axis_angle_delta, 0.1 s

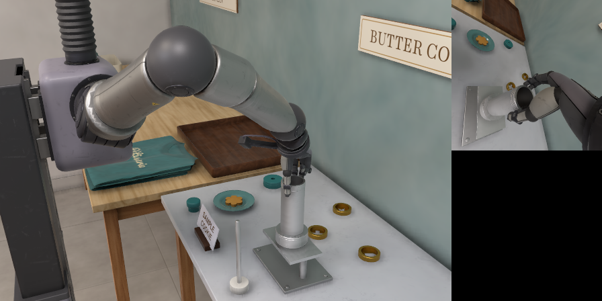R 432 -198 1013, 0 0 -100, 72 70 0, 61, tips 13 2 105, 20 76 105, 5 76 105, -8 34 54. Base. Camera -6 -982 1488, 31 86 -40, 93 -36 -3

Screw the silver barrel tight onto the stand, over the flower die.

position: 0.0 -0.3 0.0; rotation: 0.00 0.00 1.00 28.3; gripper: 6.0; thumb: 0.0 0.1 0.0; index: 0.0 0.0 0.0; middle: 0.0 0.0 0.0; ring: 0.0 0.0 0.1
base: 0.0 0.0 0.0
